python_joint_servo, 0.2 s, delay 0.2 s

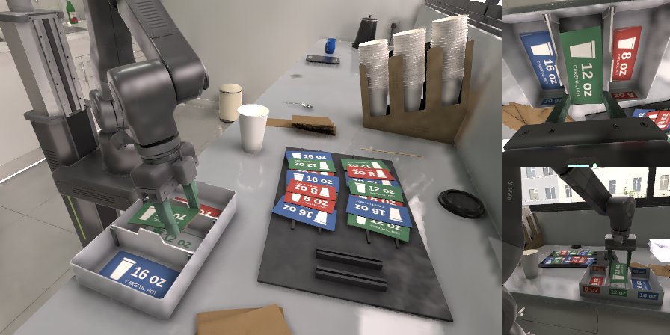R joints 34 25 96 8 49 -36, 415 -292 90, 21 -1 -98, 6 100 0, 62. Torso joints 450. Base. Camera 630 -626 448, -22 80 -55, 96 29 4
arm.servo_j([0.599, 0.433, 1.668, 0.144, 0.860, -0.620])
arm.gripper.move(0.062)
torso.move(0.450)
base.move(0.000, 0.000, 0.000)

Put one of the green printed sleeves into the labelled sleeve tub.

arm.servo_j([0.599, 0.457, 1.686, 0.147, 0.818, -0.626])
arm.gripper.move(0.059)
